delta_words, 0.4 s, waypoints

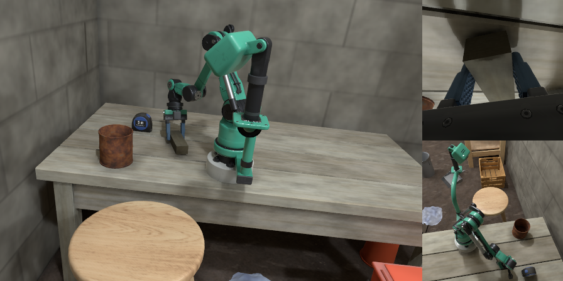R -75 484 1070, 10 94 -32, 96 0 29, 40. Camera 510, 4 41 91, 99 -10 0

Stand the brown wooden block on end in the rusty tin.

R left 23 up 148 near 21 tipaway 12 ccw 2 tipleft 4 close 9
